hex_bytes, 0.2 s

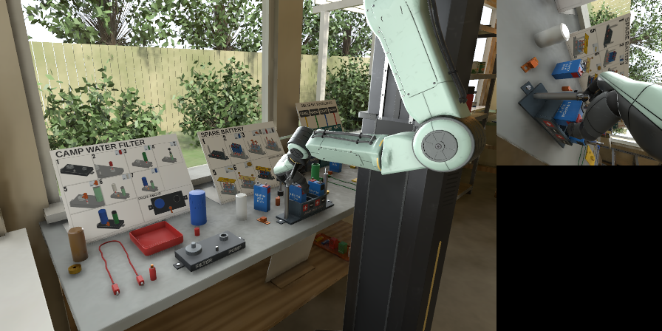R 164 372 990, 47 79 40, -65 0 76, 32, tips 20 21 148, 19 90 150, 8 54 76, -13 51 67. Base. Camera 481, 0 28 96, 100 1 0

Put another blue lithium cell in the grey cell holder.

8387FB841800800800DC4800800800800800800800800800800800800800800800
